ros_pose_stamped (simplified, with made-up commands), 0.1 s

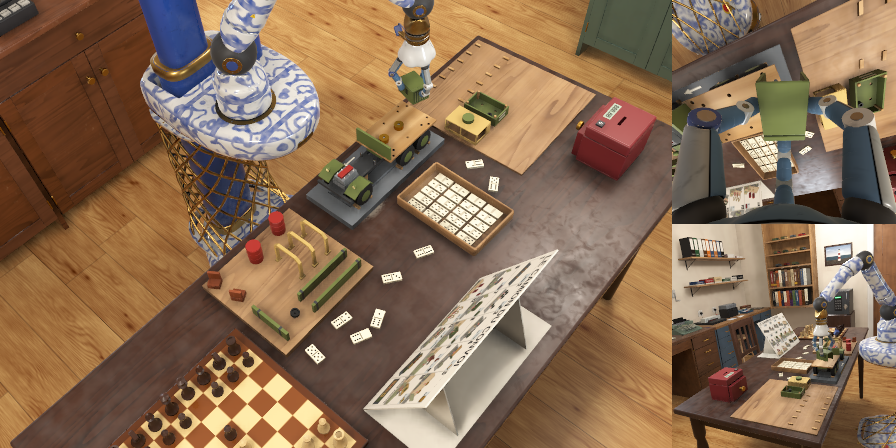R 386 301 177, 1 1 -100, 80 61 1, 52, tips 0 -36 146, 31 17 146, -26 15 145. Base. Camera 1156 -804 1398, -42 42 -80, 76 65 -6
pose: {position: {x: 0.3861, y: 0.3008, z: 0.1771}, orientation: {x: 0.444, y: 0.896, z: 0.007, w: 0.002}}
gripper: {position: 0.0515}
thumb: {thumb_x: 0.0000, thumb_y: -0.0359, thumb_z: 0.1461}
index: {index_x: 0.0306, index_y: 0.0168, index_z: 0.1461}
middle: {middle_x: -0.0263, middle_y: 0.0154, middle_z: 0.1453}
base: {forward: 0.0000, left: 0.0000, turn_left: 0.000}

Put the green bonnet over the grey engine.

pose: {position: {x: 0.3863, y: 0.2292, z: 0.1865}, orientation: {x: 0.568, y: 0.823, z: 0.001, w: 0.001}}
gripper: {position: 0.0365}
thumb: {thumb_x: 0.0000, thumb_y: -0.0272, thumb_z: 0.1436}
index: {index_x: 0.0221, index_y: 0.0077, index_z: 0.1431}
middle: {middle_x: -0.0217, middle_y: 0.0124, middle_z: 0.1436}
